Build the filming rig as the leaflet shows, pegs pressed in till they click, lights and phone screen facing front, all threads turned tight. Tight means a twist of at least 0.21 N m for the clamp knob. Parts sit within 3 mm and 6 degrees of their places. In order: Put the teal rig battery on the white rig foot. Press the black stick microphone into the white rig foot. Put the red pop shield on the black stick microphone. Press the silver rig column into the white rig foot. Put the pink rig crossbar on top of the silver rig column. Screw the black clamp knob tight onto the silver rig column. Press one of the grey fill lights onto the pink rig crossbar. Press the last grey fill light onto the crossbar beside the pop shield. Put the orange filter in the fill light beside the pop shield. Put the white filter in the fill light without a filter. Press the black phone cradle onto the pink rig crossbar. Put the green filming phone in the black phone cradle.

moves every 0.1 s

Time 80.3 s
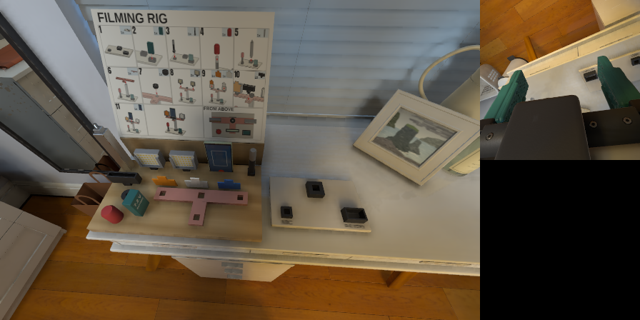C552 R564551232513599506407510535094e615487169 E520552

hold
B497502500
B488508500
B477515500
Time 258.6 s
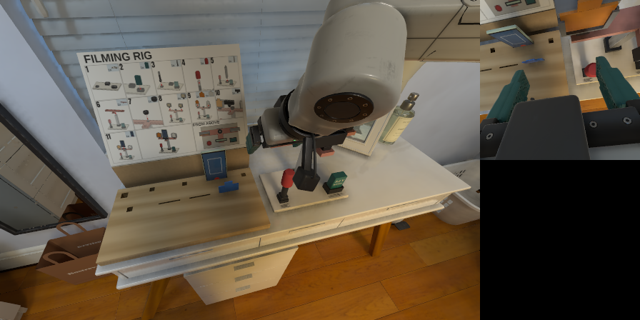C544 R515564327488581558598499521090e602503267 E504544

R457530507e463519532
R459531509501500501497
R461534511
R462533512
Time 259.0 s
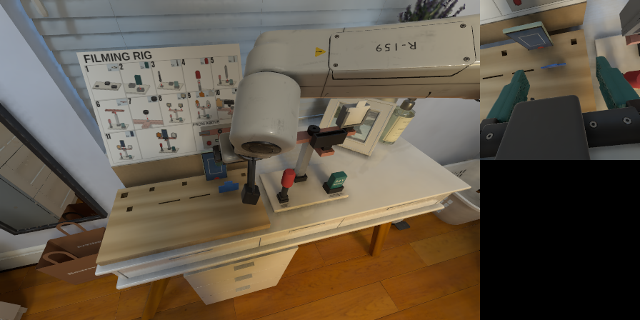C544 R500576331488580558598500521090e587511280 E504544

R464534513501500500500
R467534514
R473533515
R480531516501499500500
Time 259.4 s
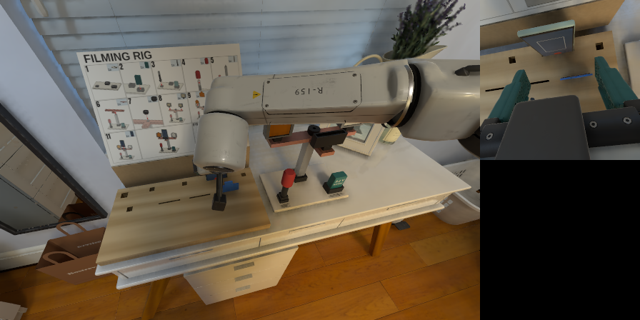C544 R486591337488580559598499521087e572521287 E504544

R488525516
R495518514501500501500
R499509508
hold
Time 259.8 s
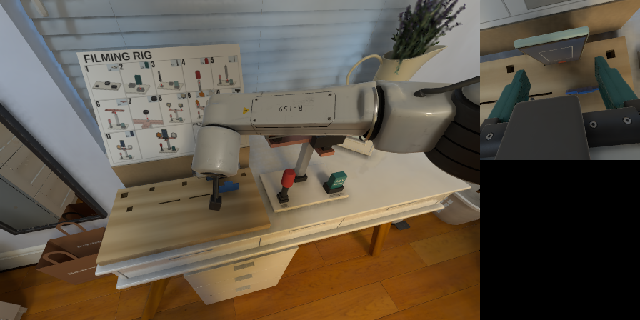C544 R483599343487579560598500521087e567527289 E504544

hold
hold
R498507508
R497514515
R496518517
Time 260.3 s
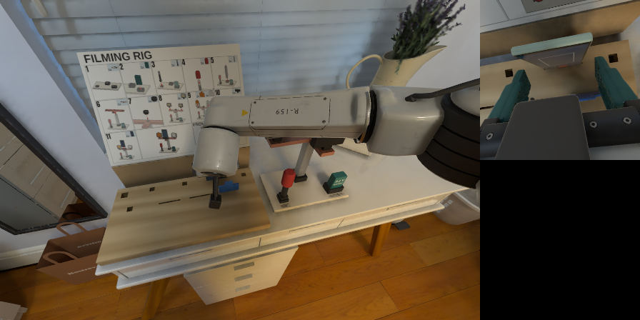C544 R482602346487579559598500521087e566530289 E504544

R497514514501499500500
R498509508
hold
hold
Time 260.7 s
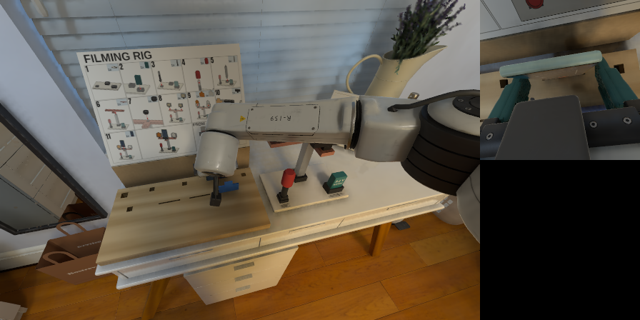C544 R482606350487579560598500522087e564532290 E504544

R501500499500500500471
hold
hold
hold
hold
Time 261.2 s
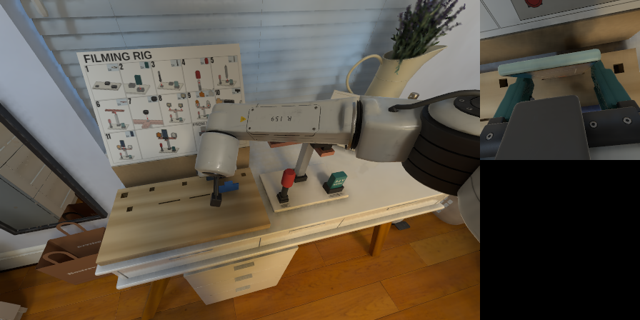C544 R482606350487579560598500522073e564532290 E504544

hold
hold
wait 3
R500495500
R499491500
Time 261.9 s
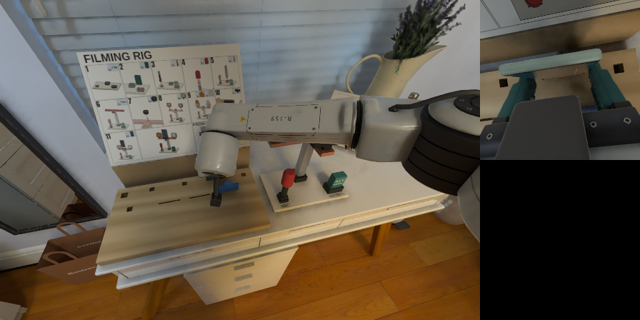C544 R482606350487579560598500522070e564532289 E504544

R499484500e502494500
R500480500e503492500
R503476498
R505475494
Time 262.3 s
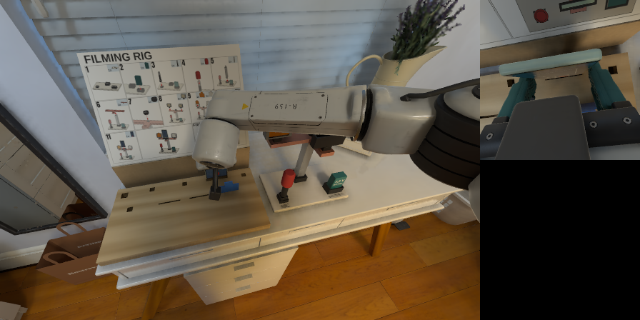C544 R485598352486579560597500523070e569528292 E504544

R510468488
R517460483
R521455479
R522453477
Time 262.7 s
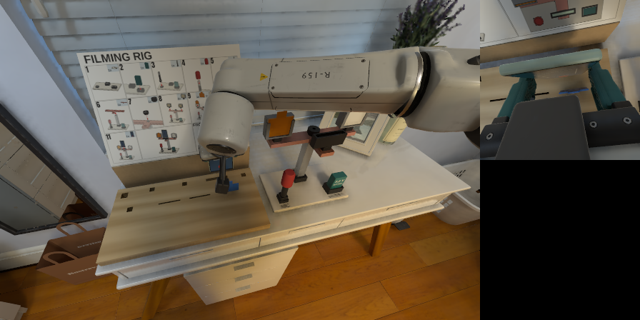C544 R491583345486579560597500523070e577517289 E504544

R523453476
R524453477e528471482
R526453478e529472479
R529454479e529475477
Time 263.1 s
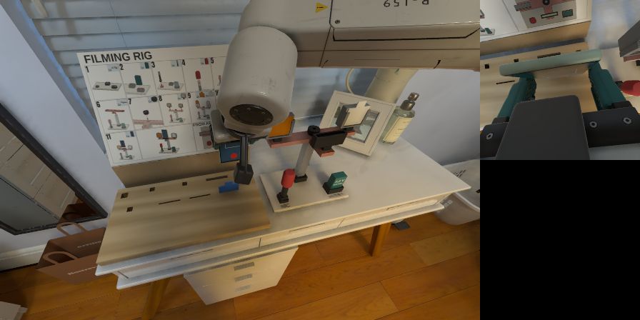C544 R501563335486579560597500523070e589504282 E504544

R533456482
R538460486e536489473
R544465493e539503474
R549472499e540508472
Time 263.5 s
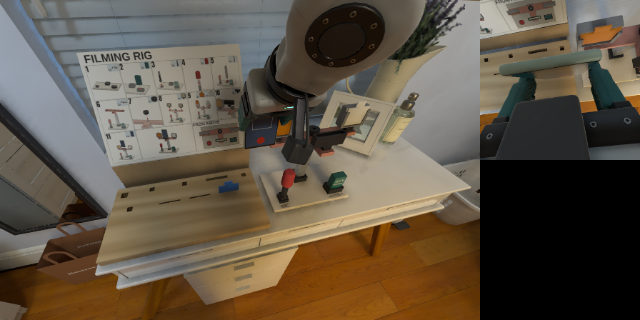C544 R514547327487579560597500522070e601500267 E504544

R552481507
R554489512
R554495516
R551499518
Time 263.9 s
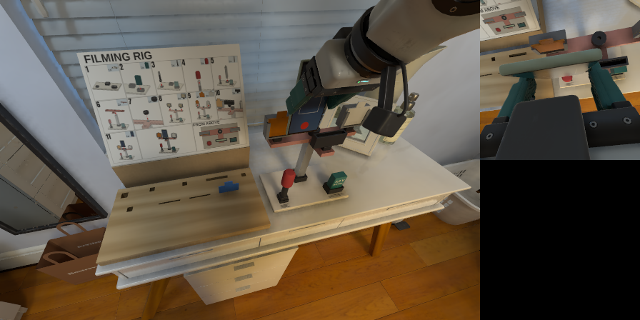C544 R533541330487579560597500522070e615504255 E504544

R546502517
R540504514501500500500e516510482
R526507509e510506488
R513509504e505504494
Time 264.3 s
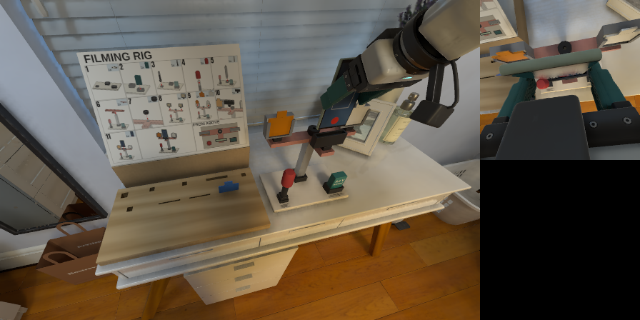C544 R552543337486579560597500522070e622509247 E504544

R504507501
hold
hold
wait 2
R500503500
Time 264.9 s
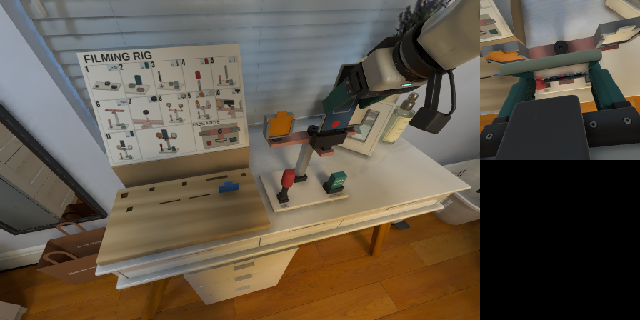C544 R554545337486579560597500522070e623510247 E504544

R500508500499500500500
R500509500
R500507500
hold
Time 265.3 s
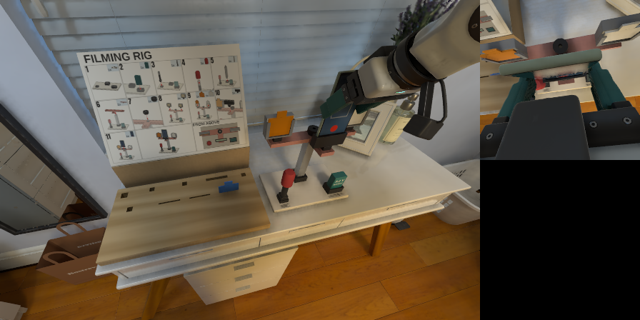C544 R554549337486579560597500522070e623511247 E504544

hold
hold
R500505499
R500511499501500500500
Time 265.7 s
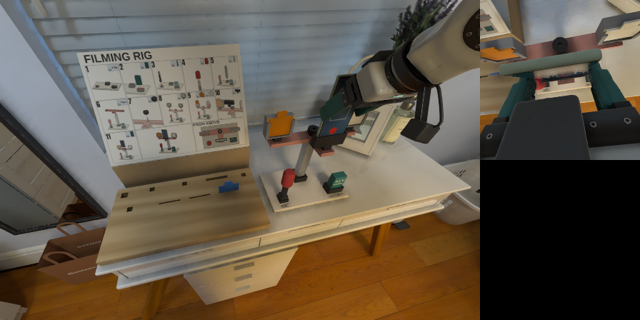C544 R554550337486579559597500522070e623512247 E504544

R500514499
R500511499
R500506500
hold
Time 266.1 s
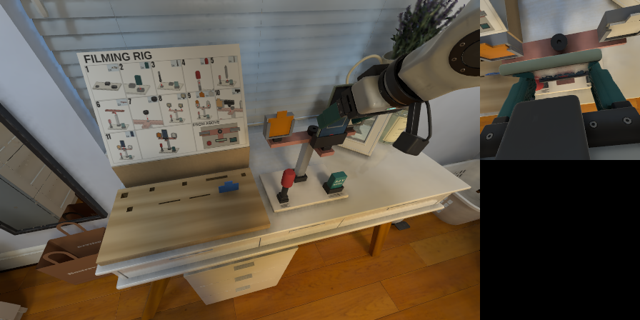C544 R554554337486579560597500522070e623514247 E504544

R500501500
hold
R500499500
hold
hold
hold
R500500500500500500515
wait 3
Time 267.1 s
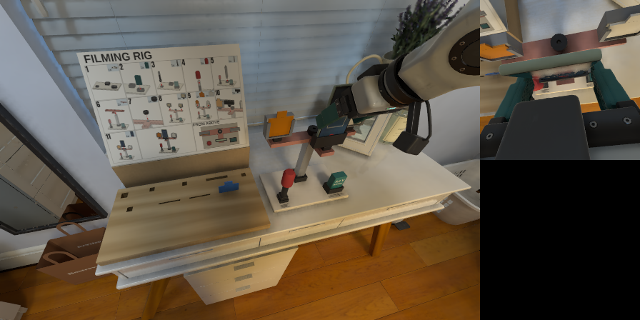C544 R554554337486579560597500522081e623514247 E504544

hold
hold
R500499499
R501493492
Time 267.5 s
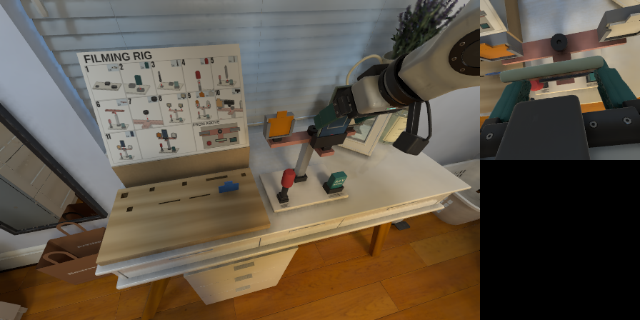C544 R554554337486579560597500522085e623514247 E504544

R504485484
R506475475
R507468469
R508464466
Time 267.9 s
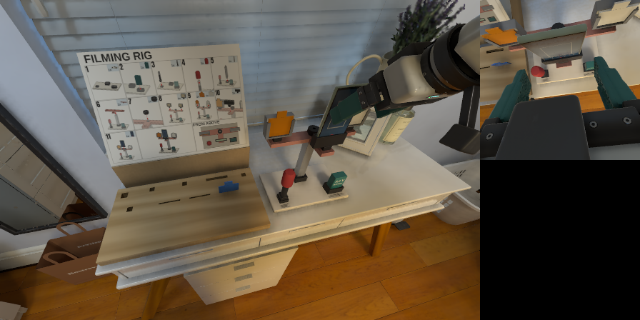C544 R556543326487579560597500522085e627509239 E504544

R508465467
R507471472
R505478478
R503487488
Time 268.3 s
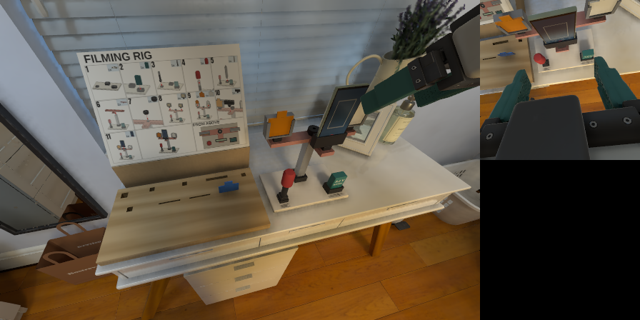C544 R559532315487579560597500522085e629503229 E504544

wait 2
R500500500
hold
R499501501
R499504504
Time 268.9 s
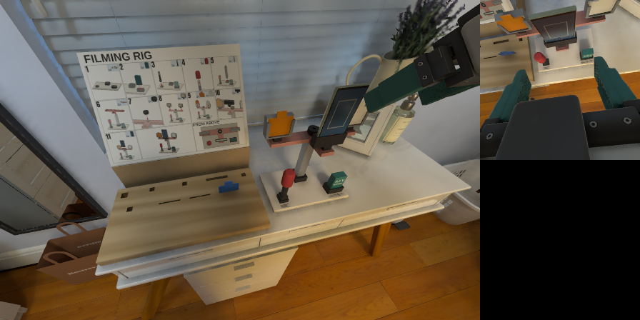C544 R559532315486579560597500522085e629502228 E504544

R497512513501500500500
R495521521502500501500
R493526525502500501500
R494527525502501500500
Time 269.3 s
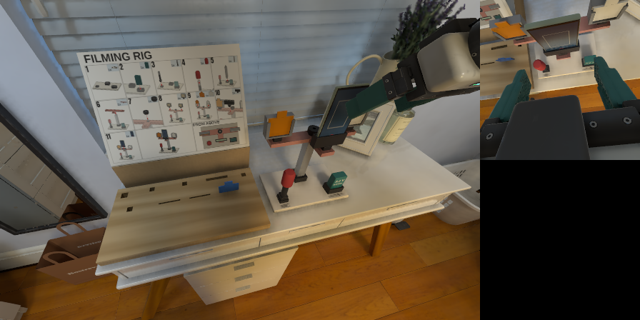C544 R557539322486578561597500522085e628506234 E504544

R495523521502501500500
R496516515
R498508508
hold
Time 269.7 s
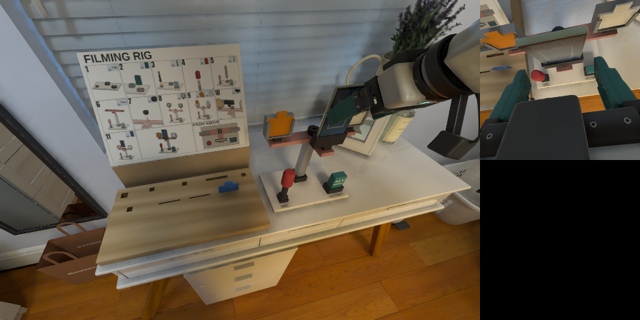C544 R555547329486577563598500522085e627510240 E504544

R500500500
hold
R500500500
R499506506
R497513514
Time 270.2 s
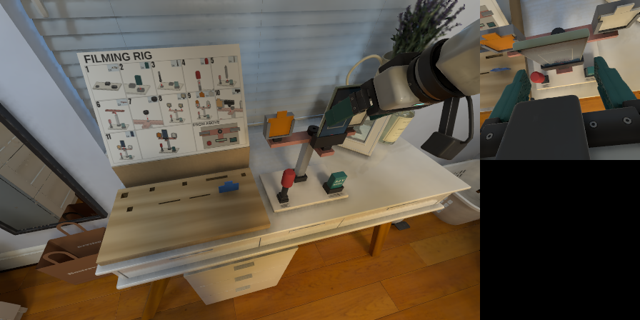C544 R555549331486577563598500522085e626511241 E504544

R496517518500499500500
R496516516
R497510509
R499504503
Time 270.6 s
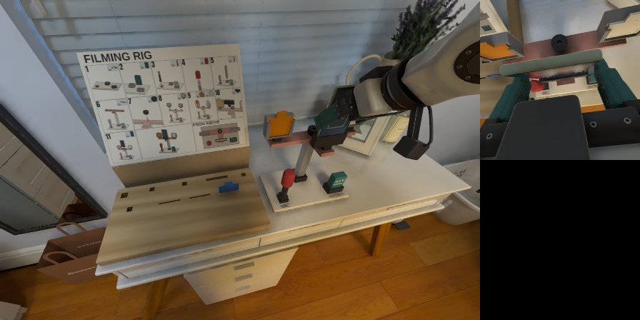C544 R554554337486577563597500522085e624514246 E504544

hold
R500500500500500500473
R500499500
hold
hold
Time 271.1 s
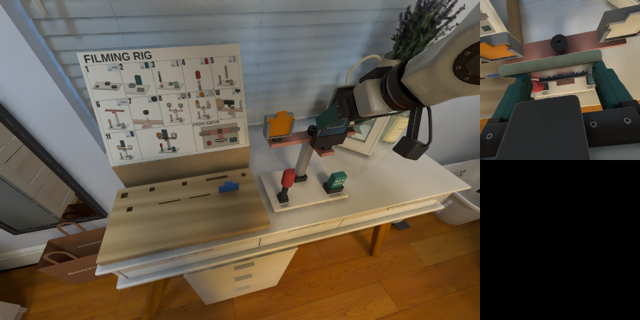C544 R554554337486577563597500522076e624515246 E504544

hold
hold
hold
hold
R500496501499500500500
